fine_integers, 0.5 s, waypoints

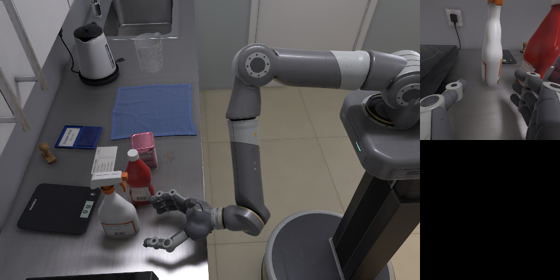R 726 168 62, 95 -15 -26, -15 -99 0, 98, tips 0 -62 176, 30 60 178, 0 59 179, -30 59 178. Camera 595 714 963, -3 -69 -72, -100 6 -1
72617,16780,6205,24167,-1785,18474,9779,0,-6163,17642,3034,5979,17802,0,5947,17862,-3034,5945,17849

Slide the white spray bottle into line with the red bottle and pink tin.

74639,16536,6053,24197,-1744,18488,9005,0,-5812,17542,3034,5529,17802,0,5597,17762,-3034,5595,17749
